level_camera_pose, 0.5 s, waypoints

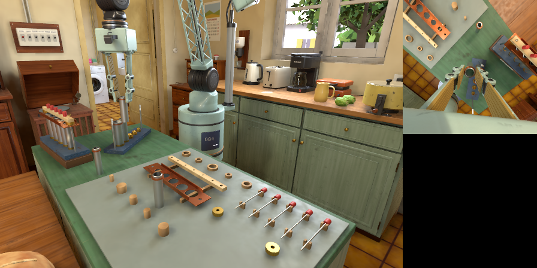R -307 179 930, 0 100 -2, -98 0 19, 36. Base. Camera 426, 0 34 94, 100 0 0
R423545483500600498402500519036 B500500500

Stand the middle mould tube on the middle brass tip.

R416545515499600500402499520027
